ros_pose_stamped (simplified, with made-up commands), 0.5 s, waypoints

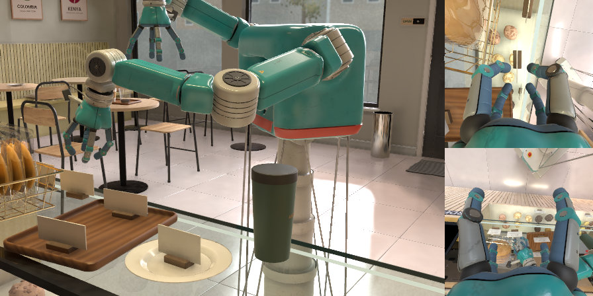R 418 31 1176, 0 0 -100, 0 100 0, 126, tips 0 -73 123, 72 0 123, 0 72 123, -72 0 123. L 610 222 969, 25 -24 -94, 1 -97 25, 40, tips 0 27 123, 27 0 123, 0 -27 123, -27 0 123. Camera 607 1411 1242, -25 -94 -22, -97 26 1
right_pose: {position: {x: 0.4184, y: 0.0313, z: 1.1763}, orientation: {x: 0.000, y: -1.000, z: 0.000, w: 0.001}}
right_gripper: {position: 0.1261}
right_thumb: {thumb_x: 0.0000, thumb_y: -0.0725, thumb_z: 0.1232}
right_index: {index_x: 0.0724, index_y: 0.0000, index_z: 0.1233}
right_middle: {middle_x: 0.0000, middle_y: 0.0724, middle_z: 0.1233}
right_ring: {ring_x: -0.0724, ring_y: 0.0000, ring_z: 0.1233}
left_pose: {position: {x: 0.6103, y: 0.2221, z: 0.9689}, orientation: {x: 0.984, y: 0.021, z: 0.126, w: 0.124}}
left_gripper: {position: 0.0399}
left_thumb: {thumb_x: 0.0000, thumb_y: 0.0267, thumb_z: 0.1233}
left_index: {index_x: 0.0266, index_y: 0.0000, index_z: 0.1233}
left_middle: {middle_x: 0.0000, middle_y: -0.0266, middle_z: 0.1233}
left_ring: {ring_x: -0.0266, ring_y: 0.0000, ring_z: 0.1233}

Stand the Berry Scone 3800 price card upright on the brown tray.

right_pose: {position: {x: 0.4175, y: 0.0317, z: 1.1768}, orientation: {x: 0.000, y: -1.000, z: 0.000, w: 0.001}}
left_pose: {position: {x: 0.6329, y: 0.2083, z: 0.9672}, orientation: {x: 0.983, y: 0.022, z: 0.131, w: 0.126}}
left_gripper: {position: 0.0404}
left_thumb: {thumb_x: 0.0000, thumb_y: 0.0266, thumb_z: 0.1233}
left_index: {index_x: 0.0269, index_y: 0.0000, index_z: 0.1236}
left_middle: {middle_x: 0.0000, middle_y: -0.0269, middle_z: 0.1236}
left_ring: {ring_x: -0.0269, ring_y: 0.0000, ring_z: 0.1236}
